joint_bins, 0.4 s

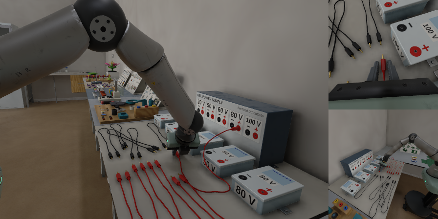R joints 22 56 21 86 39 36 73, 687 43 20, 28 58 -77, 90 -44 0, 22. Torso joints 502. Base. Camera 236 -508 375, 55 80 -25, 83 -56 3

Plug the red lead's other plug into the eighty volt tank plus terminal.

128 129 128 128 128 127 128 50 128 128 128 128
